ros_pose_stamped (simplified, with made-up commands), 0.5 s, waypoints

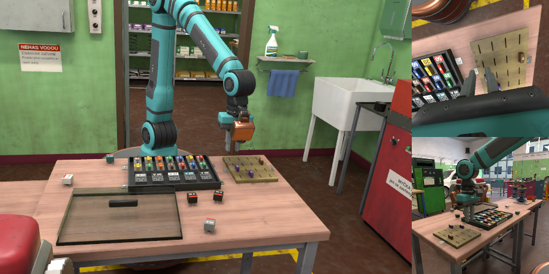R 580 -25 77, 0 -1 -100, 45 89 -1, 22. Camera 1367 -802 532, -72 60 -36, 62 78 7
pose: {position: {x: 0.5802, y: -0.0246, z: 0.0772}, orientation: {x: 0.231, y: 0.973, z: -0.003, w: 0.000}}
gripper: {position: 0.0219}

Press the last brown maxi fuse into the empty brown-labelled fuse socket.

pose: {position: {x: 0.6341, y: 0.0708, z: 0.0440}, orientation: {x: 0.232, y: 0.973, z: 0.002, w: 0.000}}
